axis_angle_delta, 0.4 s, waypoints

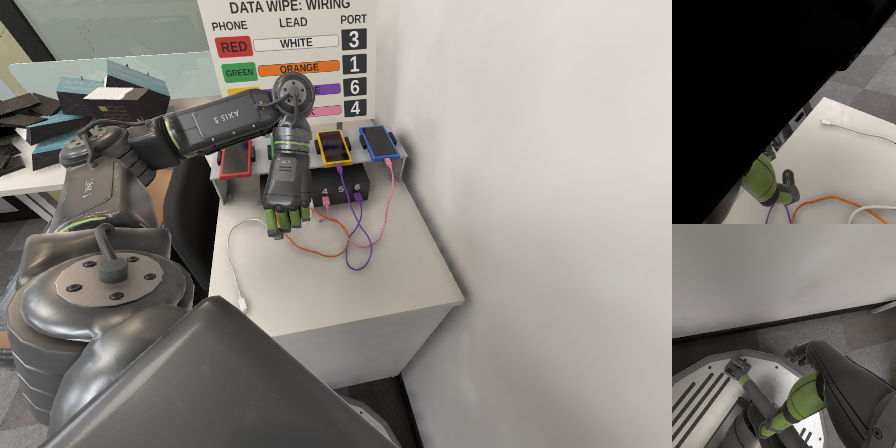R 43 -219 411, 13 57 -81, 9 -82 -57, 96, tips 15 -12 123, 21 106 124, 4 106 125, -13 107 122, -28 104 102. L 293 323 1034, -3 -3 -100, 87 49 -4, 23, tips 17 -20 107, 16 -74 108, 6 -43 74, -10 -40 66, -22 -39 59. Base. Head 37 50. Camera 82 48 1435, 52 38 -77, 60 -80 0

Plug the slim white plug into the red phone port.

right position: 0.0 0.0 0.0; rotation: 0.07 0.95 -0.31 0.1; thumb: 0.0 0.0 0.0; index: 0.0 0.0 0.0; ring: 0.0 0.0 0.0
left position: -7.2 1.3 -3.2; rotation: 0.02 -0.04 -1.00 29.4; gripper: 2.4; thumb: 0.0 0.0 0.0; index: 0.0 0.0 0.0; middle: 0.0 0.0 0.0; ring: 0.0 0.0 0.0; little: 0.0 0.0 0.0
base: 0.0 0.0 0.0
